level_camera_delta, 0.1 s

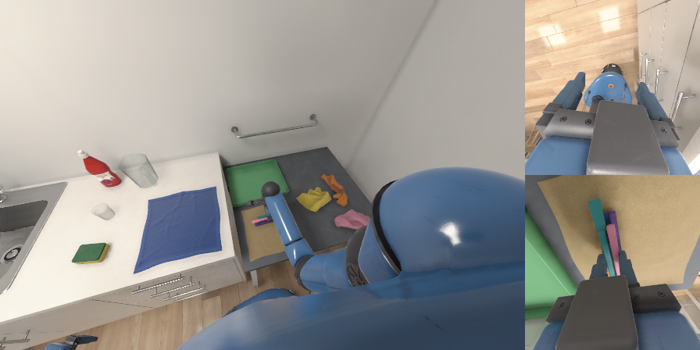R 35 812 414, 1 100 0, 26 0 -97, 25. L -560 774 -94, 0 100 0, 12 0 99, 94. Base. Head -25 50. Camera 1638, 0 77 64, 100 0 0

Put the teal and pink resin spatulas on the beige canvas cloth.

R499505500500500500497 L500500500 B500500500 E501501
